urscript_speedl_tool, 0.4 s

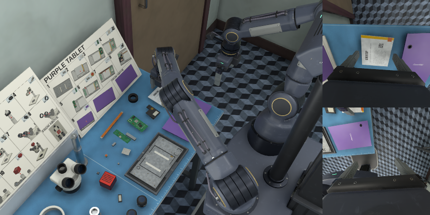R 270 1149 1027, 0 100 0, 55 0 84, 110. L 34 1327 1071, 0 100 0, 80 0 -61, 100. Base. Camera 2161, 1 80 60, 100 -2 0

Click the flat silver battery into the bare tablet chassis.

speedl(in_tool([0.000, 0.000, 0.000, 0.00, 0.00, 0.00]), a=5) # right
rq_move(0) # right
speedl(in_tool([0.004, 0.001, 0.023, 0.00, 0.00, 0.00]), a=5) # left
rq_move(23) # left
set_base([0.000, 0.000, 0.000])
